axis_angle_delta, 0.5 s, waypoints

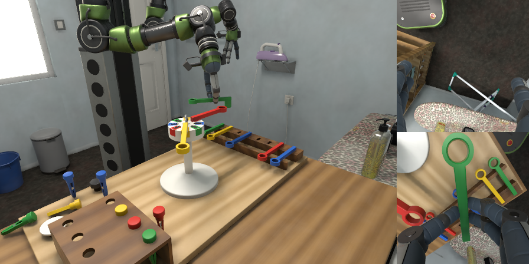R 415 -187 217, 8 7 -99, -48 88 2, 6, tips 0 -11 145, 12 12 146, -12 12 146. L 329 382 260, 0 0 -100, 17 99 0, 126, tips 0 75 145, 12 -74 147, -12 -74 147. Base. Camera 655 -944 449, -34 85 -41, 93 36 -3

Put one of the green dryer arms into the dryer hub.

right position: -7.8 -13.0 3.5; rotation: 0.05 0.01 -1.00 44.6; gripper: 0.0; thumb: 0.0 1.9 -1.0; index: 0.0 -1.7 -0.7; middle: 0.0 -1.6 -0.7
left position: 0.0 0.0 0.0; rotation: 0.78 -0.63 0.02 0.1
base: 0.0 0.0 0.0
